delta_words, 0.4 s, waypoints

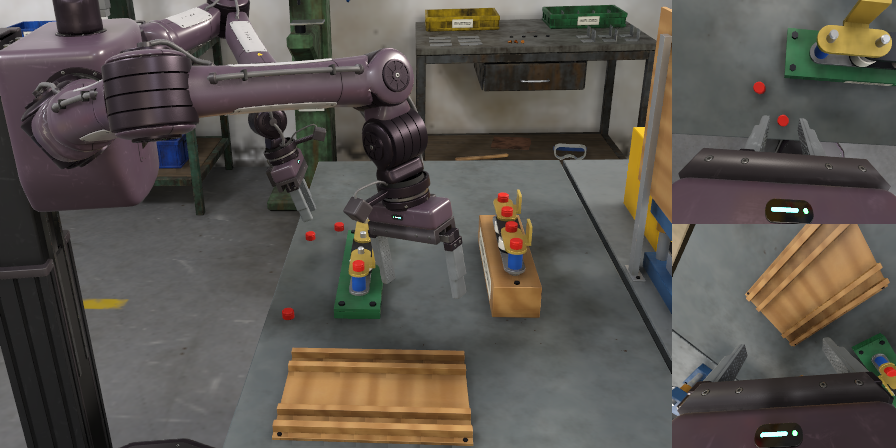R 98 501 906, 17 99 -3, -74 15 66, 110. L -84 617 1435, 34 94 -4, -11 0 -99, 41. Base. Camera 684, -2 41 91, 100 4 0

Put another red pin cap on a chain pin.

R down 1 near 1 tipaway 0 L down 48 tipaway 0 B500500500
